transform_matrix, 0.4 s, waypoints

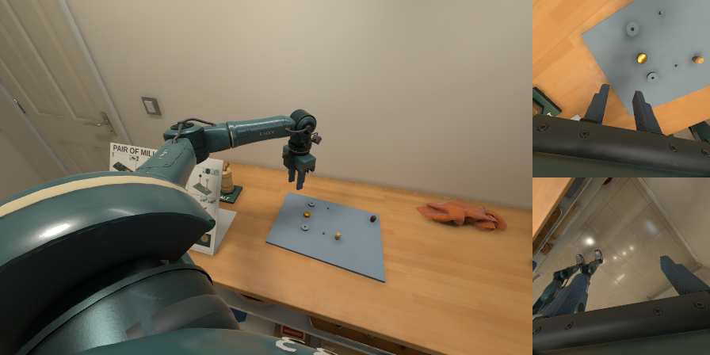R 390 -546 1254, 0 0 -100, 0 -100 0, 110. L 514 372 1037, 1 0 -100, -26 -97 -1, 36. Base. Head 47 37. Camera 89 63 1445, 55 58 -60, 73 -68 0
right matrix: 1.000 0.000 0.000 0.390 0.000 -1.000 0.000 -0.546 0.000 0.000 -1.000 1.254; gripper: 0.110
left matrix: 0.965 -0.262 0.011 0.514 -0.262 -0.965 0.003 0.372 0.010 -0.005 -1.000 1.037; gripper: 0.036
base: 0.000 0.000 0.000
head: 0.819 0.645

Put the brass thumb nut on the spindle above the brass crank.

left matrix: 0.965 -0.262 0.011 0.514 -0.262 -0.965 0.002 0.372 0.010 -0.005 -1.000 1.037
base: 0.012 -0.022 0.004
head: 0.817 0.645
